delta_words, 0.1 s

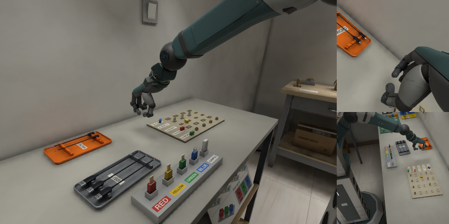R -77 243 602, 0 100 0, -73 0 68, 7, tips 18 31 106, 18 63 108, 6 44 74. Base. Camera 328, 2 35 94, 100 -5 0

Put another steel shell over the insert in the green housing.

R right 0 close 1t500500500i500500500m500500500 B497500500
